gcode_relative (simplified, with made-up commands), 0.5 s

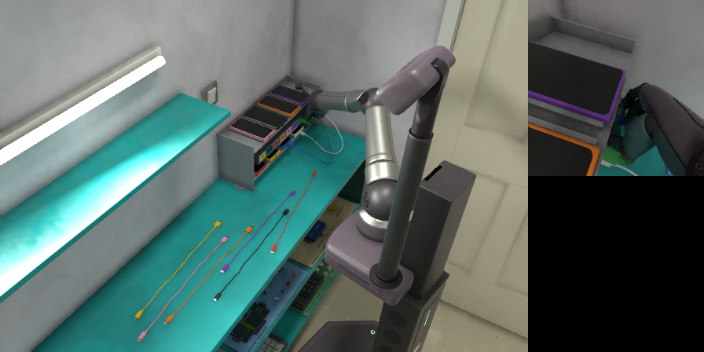R 696 -444 921, 44 7 -90, 15 -99 0, 1, tips 16 37 106, 18 63 109, 6 43 73, -10 40 65, -21 39 59. Base. Camera -438 1069 2165, 52 -57 -64, -73 -68 1

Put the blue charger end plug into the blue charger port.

G91 G1 X-2.7 Y-1.8 Z-0.3 A0.0 B0.0 C0.0 S11.7
M100 (thumb) -1.1 -17.9 4.3
M100 (index) -1.9 14.0 3.4
M100 (middle) 0.1 0.0 1.4
M100 (ring) 0.0 -0.5 1.6
M100 (little) -0.5 0.0 1.0
